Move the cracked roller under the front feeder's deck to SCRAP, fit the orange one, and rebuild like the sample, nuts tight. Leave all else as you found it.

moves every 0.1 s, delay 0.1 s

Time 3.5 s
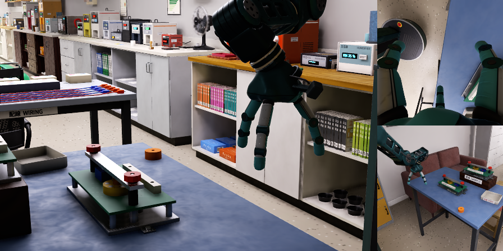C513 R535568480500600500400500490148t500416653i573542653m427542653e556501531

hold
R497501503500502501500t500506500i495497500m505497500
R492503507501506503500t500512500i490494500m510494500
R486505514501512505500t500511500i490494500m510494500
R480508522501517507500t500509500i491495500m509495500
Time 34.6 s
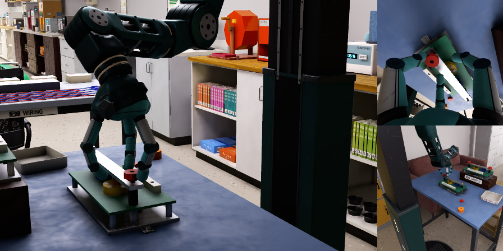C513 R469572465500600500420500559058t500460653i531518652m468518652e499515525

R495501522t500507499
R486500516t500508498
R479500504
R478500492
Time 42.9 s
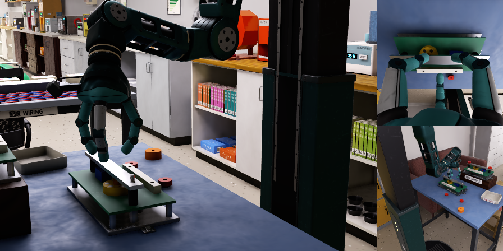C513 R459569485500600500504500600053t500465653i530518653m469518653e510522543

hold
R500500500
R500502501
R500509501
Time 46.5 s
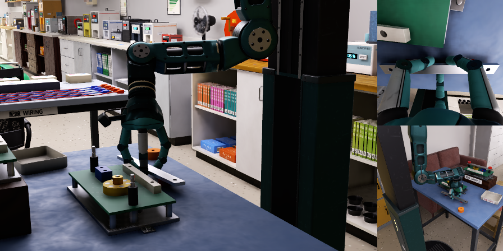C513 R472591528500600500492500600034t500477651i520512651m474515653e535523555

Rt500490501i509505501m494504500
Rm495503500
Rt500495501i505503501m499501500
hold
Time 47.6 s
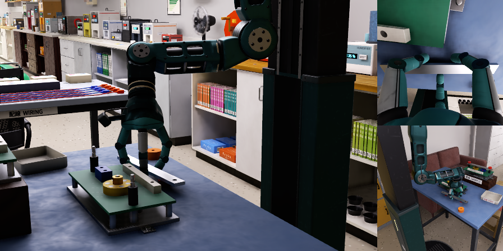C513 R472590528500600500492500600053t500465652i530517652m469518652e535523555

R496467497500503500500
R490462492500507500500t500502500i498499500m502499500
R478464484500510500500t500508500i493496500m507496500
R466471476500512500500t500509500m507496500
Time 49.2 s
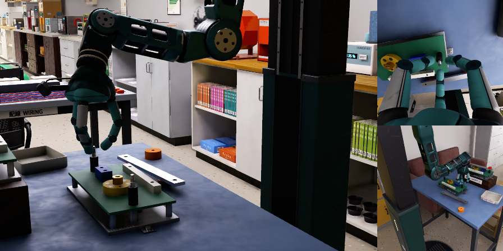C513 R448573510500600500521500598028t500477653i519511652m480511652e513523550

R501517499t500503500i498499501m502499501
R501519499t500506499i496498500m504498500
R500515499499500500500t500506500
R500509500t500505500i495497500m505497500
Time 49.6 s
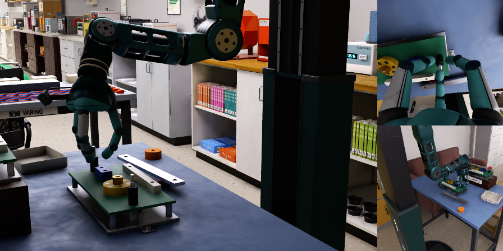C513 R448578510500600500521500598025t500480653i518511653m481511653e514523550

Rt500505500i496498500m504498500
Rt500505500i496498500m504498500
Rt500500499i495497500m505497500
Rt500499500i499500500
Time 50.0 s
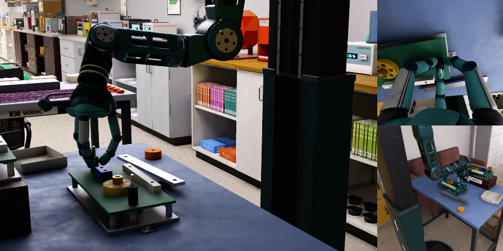C513 R448581510500600499521501598014t500485653i514508653m486508653e514523550

Rt500505498i496498498m503498498
R500499500t500510497i492495495m507496495
R500491500t500511496i490494494m509495494
R500481500t500509496i490494494
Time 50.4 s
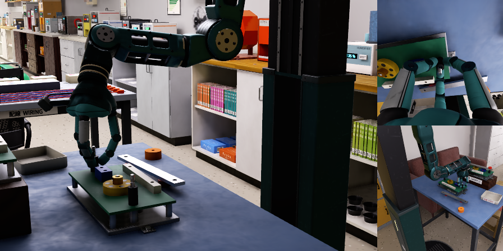C513 R448580510500600499521501598012t500486653i513507653m488507653e514523550

R500473501
R500471501i490494494
R500471501i490494494
R499473501
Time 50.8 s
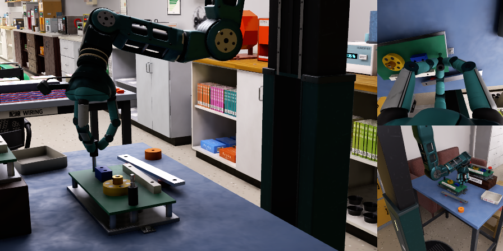C513 R448569510500600499521501598011t500486653i513507652m488507652e513523550

R495483504t500510495i489493493m510494494
R491496507i488493493
R483514512i488492493
R477528517i488492493
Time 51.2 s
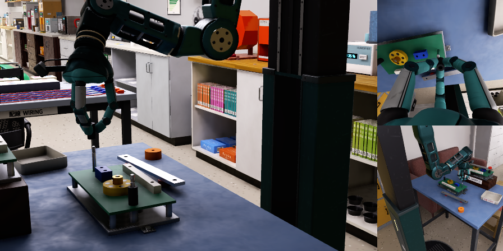C513 R446564512500600499521501598011t500487652i513507652m488507652e510522549

R473538521i488492493m511494494
R473541521t500511494i486491492m512493493
R477540518i486491492
R482537515t500511495i486491492
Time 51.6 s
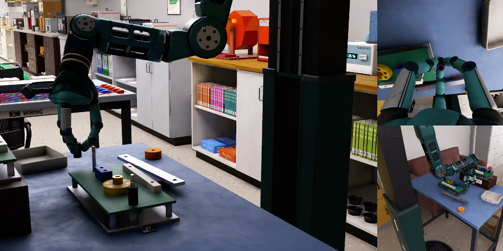C513 R436578519501600499521501598011t500487652i513507652m488507652e504521550

R489528509i486491492
R496518504t500508496i490493494m509495495
R500508500t500503499i496498499m503498499
R500502500t500499500i501500500m499500500
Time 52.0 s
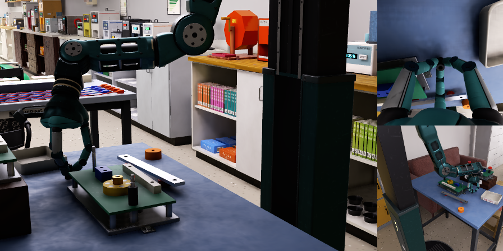C513 R431590524501600499521500598011t500487652i513507652m488507652e499520550

Ri501501500m499501500
Rt500498499i501501499m499501499
Rt500498499i502501499m498501499
Rt500494500i505503500m495503500
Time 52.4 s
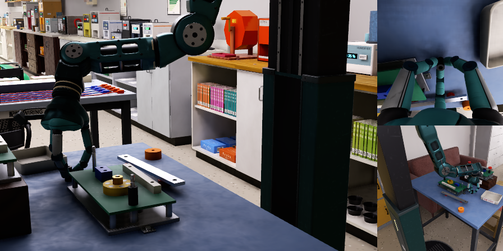C513 R431590524500600499521501598015t500485653i515508652m487508652e499520550

Rt500493500i506503500m494503500
Ri504502501m495503501
Rt500497500
hold
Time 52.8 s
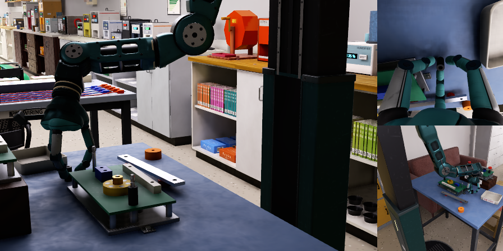C513 R431590524500600499521501598027t500478652i520511652m482511652e499520550

hold
R500487500
R501473499
R504459493
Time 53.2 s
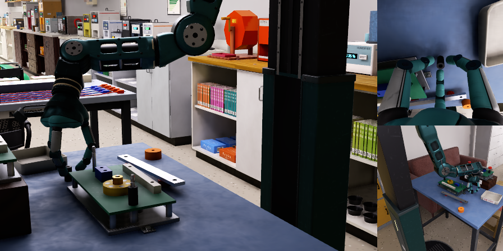C513 R431585523500600499521501598029t500477652i520512653m480511652e500520550

R510454486
R518456474
R525466464
R530478455500501499500
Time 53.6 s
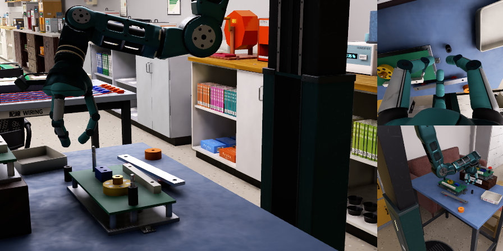C513 R436570516500600499521501598029t500477652i520512653m480511652e503521549

R532486452
R534493451
R534497451
R533501451
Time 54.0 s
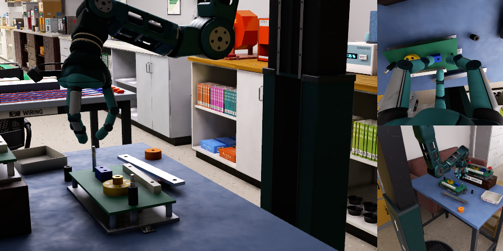C513 R451564494500600500522500598029t500477652i520512653m480511652e510522545

R533504451
R533507451500501500500
R533510452
R531512455
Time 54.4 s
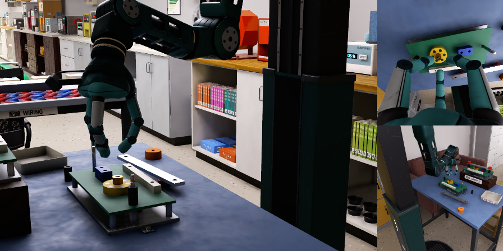C513 R465567474500600500523499597029t500477652i520512653m480511652e512521540

R527512461
R518512474499500500500
R509511487
R502507496
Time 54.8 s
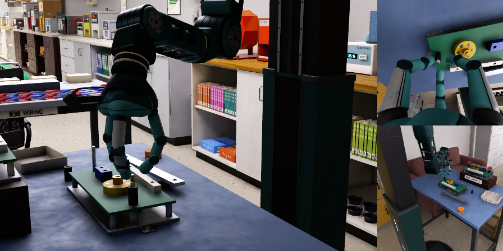C513 R473571463500600500523500597029t500477652i520512653m480511652e512521535

hold
hold
hold
R500509501
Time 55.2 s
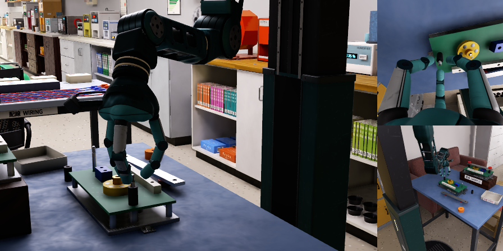C513 R473573462500600500523500597029t500477652i520512653m480511652e512521535

R500518501t500502500i497498500m502499500
R500521501t500505500i495497500m504498500
R500516500
R500509500t500505500i495497499m504498500
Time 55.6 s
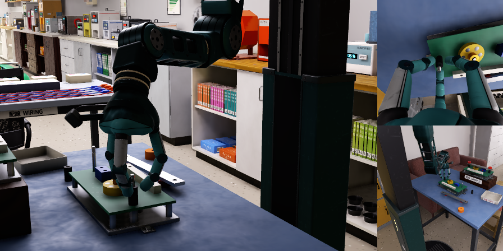C513 R473579463500600500523500597023t500480652i517510653m483510652e512521536

Rt500505500i495497499m504498500
Rt500505500i495497500m504498500
Rt500502500m504497500
Rt500502499i499499499m503499499
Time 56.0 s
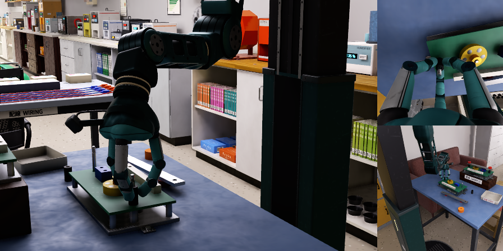C513 R473580462500600500523500597014t500485653i512507653m486508653e512521536

Rt500506497i494496496m508496496
R500499500t500510495i489493493m512493493
R500490500t500511494i487493492m514492491
R500480500m513492492
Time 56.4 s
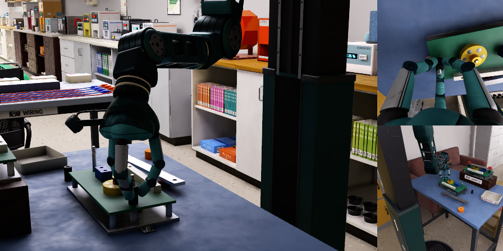C513 R473579462500600500523500597011t500486652i511506652m487507652e512521536

R500473501t500507497i492495496m509495495
R500470501i493496496
R500469500
R499472499
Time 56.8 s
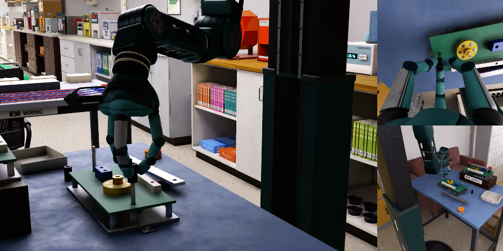C513 R473567463500600499523501597011t500486652i511506652m487508652e512521535

R494485495501501500500
R487500490501502500500
R477517483500504500500
R469528477500505500500
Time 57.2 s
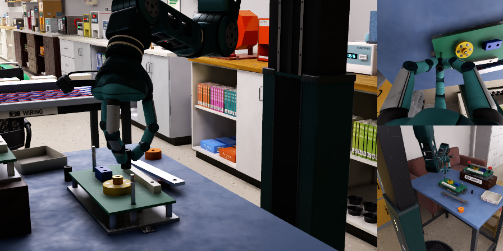C513 R470565460500600500525500597011t500486652i511506652m487508652e510519532

R466536475500506500500i492495496m510494495
R467538475499506501500t500508496i490494495m511493494
R471538479499506501500t500509496i489493494m512492493
R476535482499505501500t500510495i488493493m513492492
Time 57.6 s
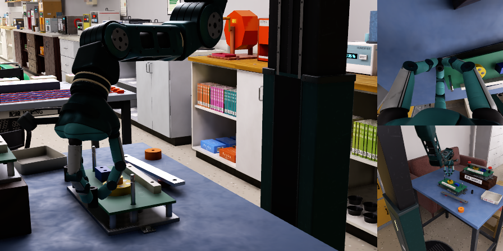C513 R456579450500600500533500594011t500486652i511506652m487508652e501514521

R484528488499504501500
R492521494t500508496i490494494m511493494
R498511499t500503499i496498498m505497498
Rt500499500i501500500m499500500
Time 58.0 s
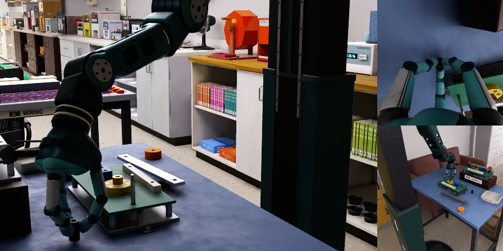C513 R451590446500600500537500593011t500486652i511506652m487508652e493505511

Rt500499500
Rt500498500i501501500m499501500
Rt500498500i502501500m498501500
Rt500496500i504503500m496502500
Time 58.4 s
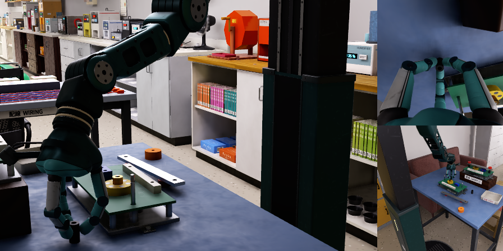C513 R451590446500600500537501593016t500483652i513507652m485509653e493506511

Rt500494500i507504500m495503500
hold
hold
hold
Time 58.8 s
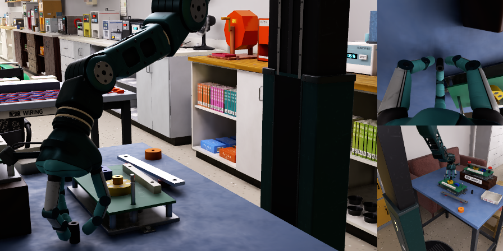C513 R451590446500600500537501593027t500478652i519511652m480511653e493506511

Rt500499500
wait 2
R500488500
R500476501
R501471503500493500500
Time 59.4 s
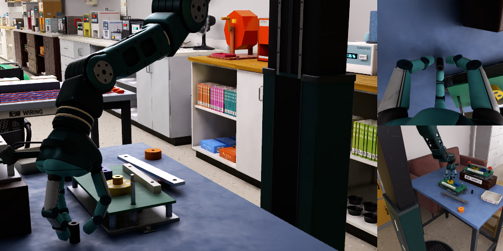C513 R451587446500600499537501593029t500477652i520511652m480512653e495508513

R503474506501486500500t500497500i503502500m497501500
R504476510501482500500t500492500i508505500m493504500
R505478513500481500500t500487500i512507500m488507500
R506480517500480499500t500484500i514508501m486508500
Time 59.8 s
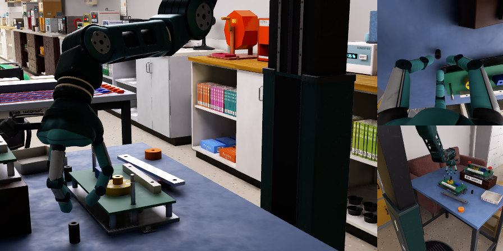C513 R452576449499600500519500598039t500471652i524514652m476514653e496511519

R508482518500480499500t500489500
R508484520500480499500
R509486521500481500500
R509487522501481500500
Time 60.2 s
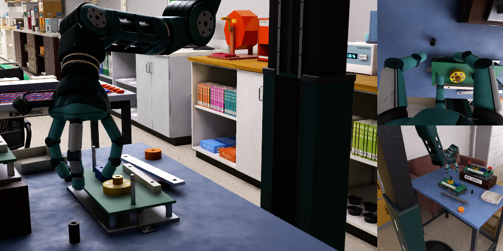C513 R455570455500600499494501600065t500458652i535520653m464521653e497513523

R509489523501481499500
R509491523501480499500
R510494524501481499500
R510497524500481500500
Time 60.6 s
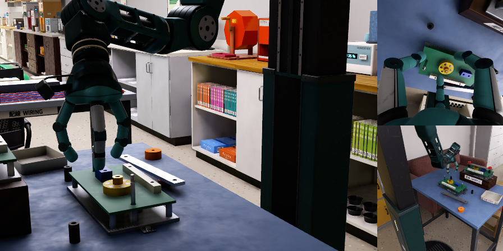C513 R458565465500600499467500594067t500458652i536521653m464521653e499516528

R510500525500481500500
R509505523501480500500
R508511521501481499500
R506517515501482499500
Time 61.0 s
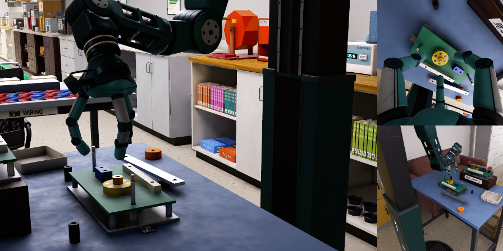C513 R462565475499600499442500581067t500458652i536521653m464521653e501518533

R504520510501484499500
R502518504500488500500
R500512501500494500500
R500506500
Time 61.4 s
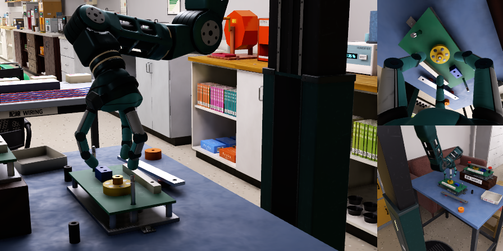C513 R464573479500600499424500566067t500458652i536521653m464521653e501518534

hold
hold
R500500500
R500502500
R500511500
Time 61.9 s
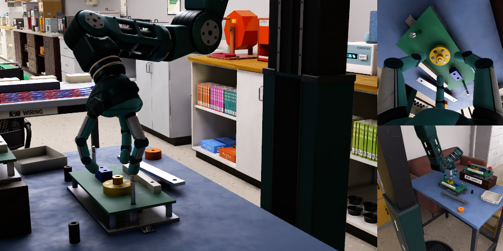C513 R464574479500600500424500565067t500458652i536521653m464521653e501518534

R500520499t500503500i497498500m503498500
R500523499t500508500i492495500m508496500
R500519500t500512500i490494500m511494500
R500511500t500503500i495497499m504498499
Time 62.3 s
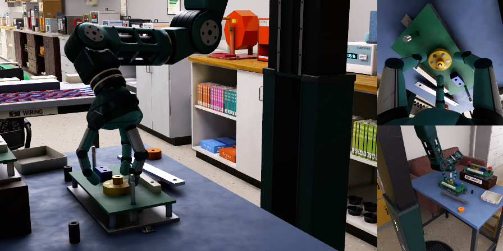C513 R464580479500600500424500565060t500461653i533519653m466519653e501518534

Rt500507498i491495497m509495497
Rt500510496i487492494m512493495
R500500500t500511496i486492494m514492495
Ri487492495
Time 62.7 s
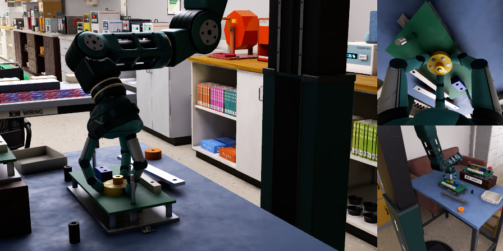C513 R464583479500600500424500565046t500468652i527516652m473516652e500518533

Rt500510497
R500498500m512493496
R500489500
R500479500
R500470500
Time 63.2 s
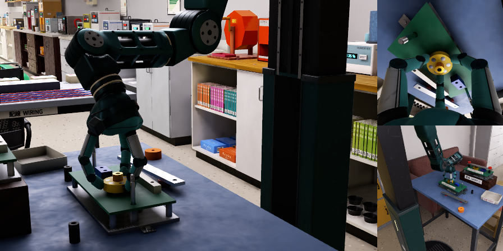C513 R464579479500600500424500565046t500468652i527515652m473516652e501518534

R500465499500502500500
R501460494500509500500
R503460486501515500500
R507468473501519500500
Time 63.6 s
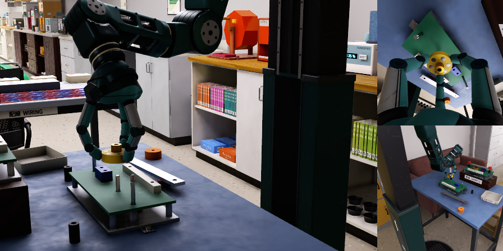C513 R464566477500600500430500571046t500468652i527515652m473516652e501518534

R509479462500520500500
R510493456500520500500
R510505455500519500500
R510516456499519500500
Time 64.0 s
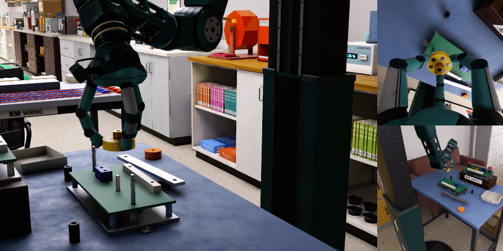C513 R468559462500600501452499588046t500468652i527515652m473516652e501516528

R509523459499520500500
R508530464499520500500
R507534468499519501500
R506539474499519501500
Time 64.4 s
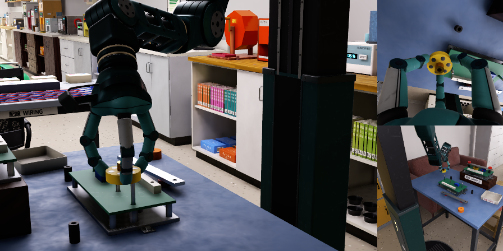C513 R472569446501600501478500597046t500468652i527515652m473516652e502513520

R505542479499520501500
R503544486499519501500
R501541492500516501500
R500531497500511500500
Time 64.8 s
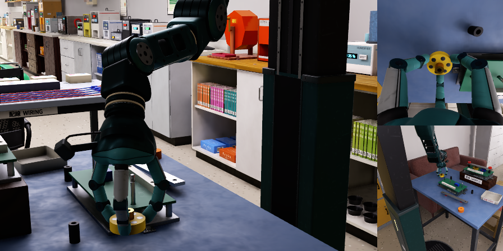C513 R474586438500600500504500600046t500468652i527515652m473516652e503510513

R500520500499506500500t500508498i491494497m509494497
R500510501t500503499i497498499m503498499
Rt500499500i501500500m499500500
R499499501500500501500t500499500m499501500
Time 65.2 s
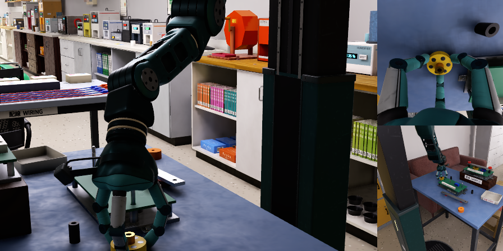C513 R474593437500600500512500599048t500467652i528516652m472516652e502507509

R500500501t500498500i501501500m498501500
Rt500498500i502501500m498501500
Rt500494500i506503500m495503500
Rt500494500i507504500m494504500
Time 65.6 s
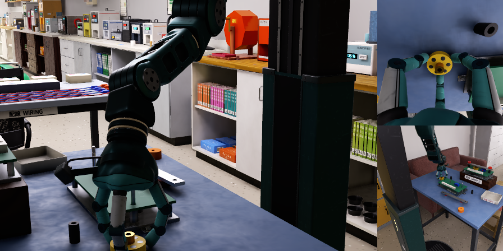C513 R474593437500600500512500599053t500464652i529517652m470517652e502508509

Rt500495500
hold
Rm498501500
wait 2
R500489500
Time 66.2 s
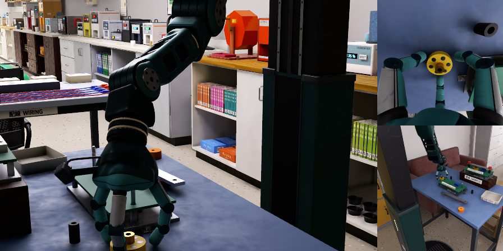C513 R474593437500600500512500599066t500458652i536521652m464521652e502508509

R500477501500499500500
R499465506500494500500
R498460514500488500500
R497460525500484499500
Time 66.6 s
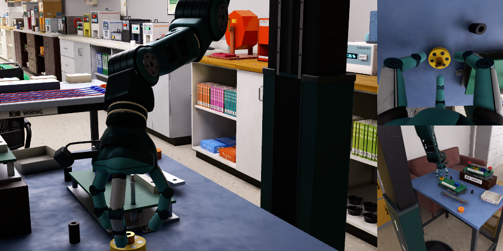C513 R474582438499600500507500600066t500458652i536521652m464521652e504512515

R496464534501482499500
R496471541501482499500
R495477545501482500500
R495484549501482500500
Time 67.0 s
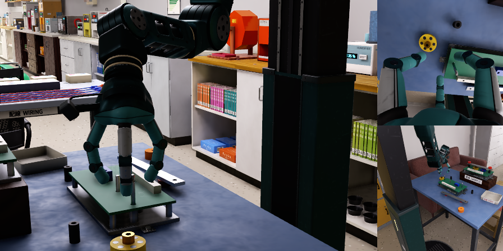C513 R472570450500600499485501599066t500458652i536521652m464521652e505516524

R494490549501482500500
R495500544501484499500
R496509536501486499500
R497519522501490499500
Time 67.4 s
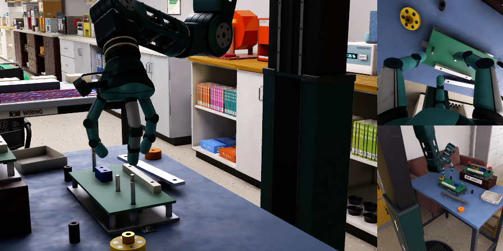C513 R470565469499600499462500593066t500458652i536521652m464521652e507520535

R499525509501495500500
R500523502
R500517500500499500500
R500508500
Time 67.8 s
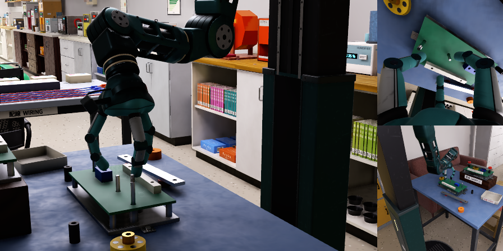C513 R470574475500600500454500589066t500458652i536521652m464521652e508520538

R500503500500500500500
hold
hold
Rt500499501i501501501
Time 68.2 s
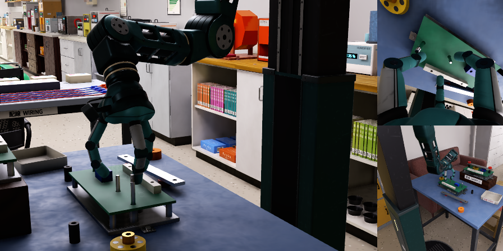C513 R470576475500600500453500588066t500458652i536521652m464521652e508520538

Rt500489502i509505502m491505502
Rt500467500i529517500m471516500
Rt500450492i546527491m453527492
Rt500449484i548528484m452528484
